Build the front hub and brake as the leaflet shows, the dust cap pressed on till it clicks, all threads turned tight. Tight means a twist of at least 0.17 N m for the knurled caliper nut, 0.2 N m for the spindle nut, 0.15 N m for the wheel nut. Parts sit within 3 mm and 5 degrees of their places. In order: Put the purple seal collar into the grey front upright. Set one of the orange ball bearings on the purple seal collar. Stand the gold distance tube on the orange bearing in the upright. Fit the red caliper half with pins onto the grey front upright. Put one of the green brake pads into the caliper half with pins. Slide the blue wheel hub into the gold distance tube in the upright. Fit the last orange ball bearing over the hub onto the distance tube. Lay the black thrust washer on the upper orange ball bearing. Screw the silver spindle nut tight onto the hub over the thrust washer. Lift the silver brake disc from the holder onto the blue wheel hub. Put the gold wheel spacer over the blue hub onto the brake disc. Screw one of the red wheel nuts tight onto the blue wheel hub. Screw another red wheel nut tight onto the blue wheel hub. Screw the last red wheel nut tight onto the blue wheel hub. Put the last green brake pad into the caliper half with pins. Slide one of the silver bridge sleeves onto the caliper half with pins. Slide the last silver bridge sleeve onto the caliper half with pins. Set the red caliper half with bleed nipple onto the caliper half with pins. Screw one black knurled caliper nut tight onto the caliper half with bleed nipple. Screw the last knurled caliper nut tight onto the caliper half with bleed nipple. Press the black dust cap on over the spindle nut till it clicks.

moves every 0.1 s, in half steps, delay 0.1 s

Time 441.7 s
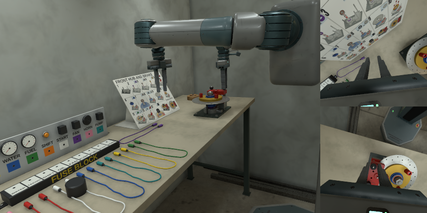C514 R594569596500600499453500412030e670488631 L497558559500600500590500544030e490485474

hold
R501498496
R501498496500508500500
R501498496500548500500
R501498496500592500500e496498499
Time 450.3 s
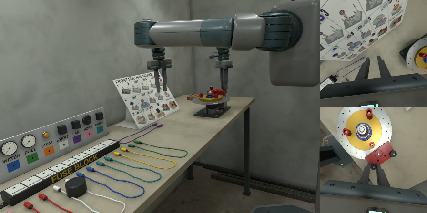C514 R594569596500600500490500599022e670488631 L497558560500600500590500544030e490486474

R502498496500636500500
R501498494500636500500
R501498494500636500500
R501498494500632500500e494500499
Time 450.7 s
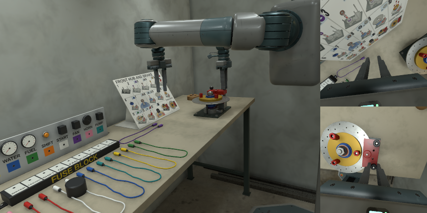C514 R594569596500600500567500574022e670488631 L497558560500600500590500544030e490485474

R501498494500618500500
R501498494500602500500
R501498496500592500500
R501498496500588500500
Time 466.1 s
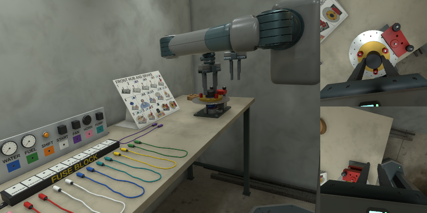C514 R615558608500600500586500449030e697485628 L568571577500600500591500542058e513499512

L499492496
hold
hold
L499492496500500498511
hold
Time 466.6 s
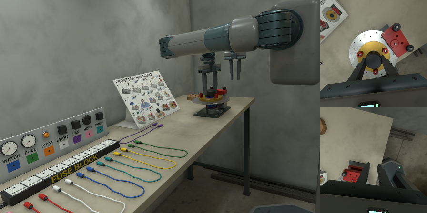C514 R615558608500600500586500449030e697485628 L568571577500600500591500542058e513499512

hold
hold
hold
hold
L500490500
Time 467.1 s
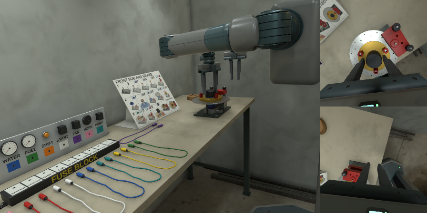C514 R615558608500600500586500449030e697485628 L567570576500600500591500542069e512498512

L500476500
L500454498
L501432496
L501412496
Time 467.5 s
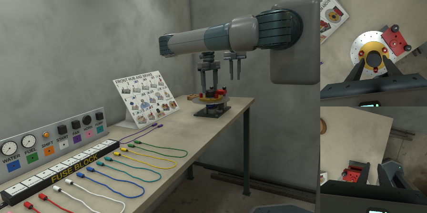C514 R615558608500600500586500449030e697485628 L567567577500600500591499542069e512496512

L500396498
L501396496
L501400496
L501416496
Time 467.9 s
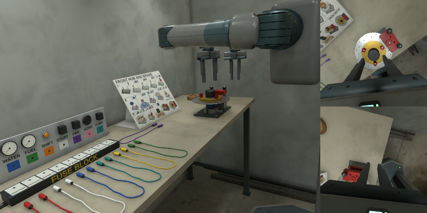C514 R615558608500600500586500449030e697485628 L567550577500600500591499542069e512486511

L501436496
L501458496
hold
hold
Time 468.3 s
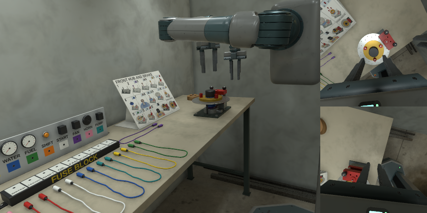C514 R615558608500600500586500449030e697485628 L568538577501600500591499542069e513479511

L500498498
hold
hold
hold
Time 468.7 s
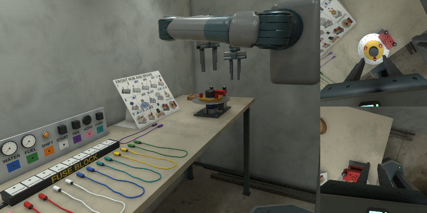C514 R615558608500600500586500449030e697485628 L568537577501600500591499542069e513479511

hold
hold
hold
hold
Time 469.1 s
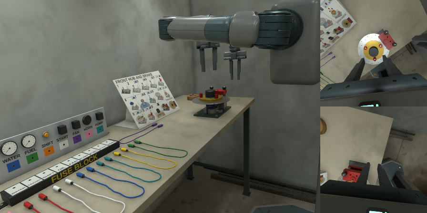C514 R615558608500600500586500449030e697485628 L568537577501600500591499542069e513479511

done
